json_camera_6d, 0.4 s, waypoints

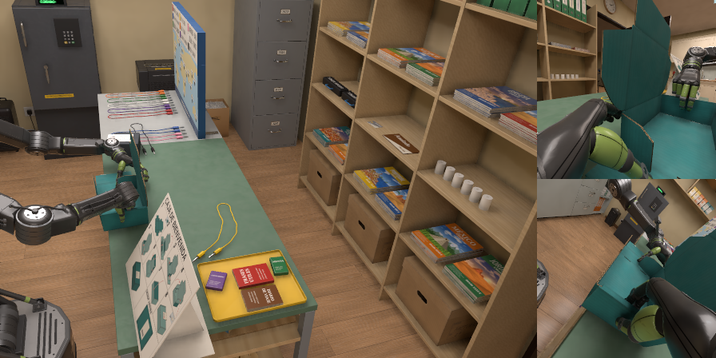R -531 141 1619, -9 79 61, -39 -59 70, 4, tips 19 39 124, 22 58 123, 3 58 121, -9 39 58, -21 37 55. L -574 11 1842, 13 93 -35, -91 25 32, 96, tips 21 12 123, 21 -106 124, 4 -106 125, -12 -107 121, -28 -103 103. Base. Camera 1899, 7 -85 -52
{"right": {"position": [-0.531, 0.141, 1.619], "rotation": [-0.916, 0.174, -0.363, -0.391, -0.594, 0.703], "gripper": 0.004, "thumb": [0.019, 0.039, 0.124], "index": [0.022, 0.058, 0.123], "middle": [0.003, 0.058, 0.121], "ring": [-0.009, 0.039, 0.058], "little": [-0.021, 0.037, 0.055]}, "left": {"position": [-0.574, 0.011, 1.842], "rotation": [-0.384, -0.275, -0.881, -0.914, 0.250, 0.320], "gripper": 0.096, "thumb": [0.021, 0.012, 0.123], "index": [0.021, -0.106, 0.124], "middle": [0.004, -0.106, 0.125], "ring": [-0.012, -0.107, 0.121], "little": [-0.028, -0.103, 0.103]}, "base": [0.000, 0.000, 0.000]}

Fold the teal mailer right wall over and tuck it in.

{"right": {"position": [-0.533, 0.152, 1.626], "rotation": [-0.917, 0.150, -0.369, -0.382, -0.596, 0.706], "gripper": 0.000, "thumb": [0.019, 0.048, 0.122], "index": [0.022, 0.055, 0.122], "middle": [0.003, 0.055, 0.120], "ring": [-0.009, 0.039, 0.058], "little": [-0.021, 0.037, 0.055]}, "left": {"position": [-0.574, 0.002, 1.846], "rotation": [-0.390, -0.273, -0.880, -0.911, 0.258, 0.323], "gripper": 0.096, "thumb": [0.012, 0.017, 0.120], "index": [0.021, -0.106, 0.124], "middle": [0.004, -0.106, 0.125], "ring": [-0.012, -0.108, 0.121], "little": [-0.028, -0.104, 0.102]}, "base": [0.000, 0.000, 0.000]}
